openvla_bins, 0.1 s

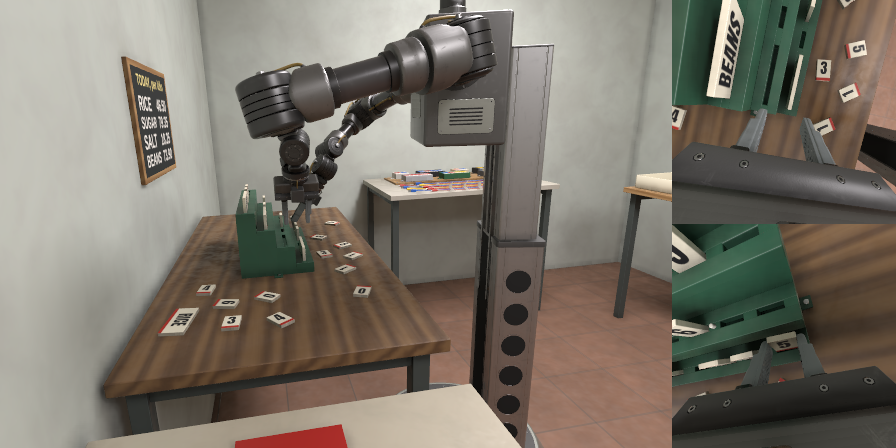R -147 -20 1466, -50 86 3, -15 -12 98, 35. L -105 -15 1104, -3 82 57, 98 -8 16, 47. Base. Camera 419, -4 -97 -25

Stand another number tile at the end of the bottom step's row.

129 129 128 130 126 134 57 128 128 128 128 128 128 109 128 128 128
